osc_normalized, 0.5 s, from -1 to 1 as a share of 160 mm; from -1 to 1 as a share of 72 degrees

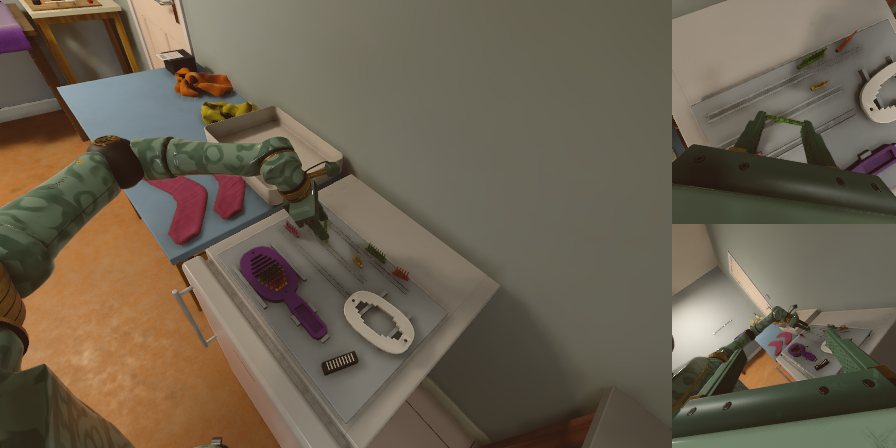R 384 -195 335, 31 95 -5, 87 -30 -39, 110. L 579 346 74, 42 -22 -88, -48 -88 -1, 50. Camera 300 -51 613, 42 53 -74, 84 -54 10

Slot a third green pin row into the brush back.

[0.000, -0.001, 0.000, 0.000, 0.000, 0.000, -1.00, -0.806, -0.001, -0.041, -0.007, 0.001, -0.598, 0.24]
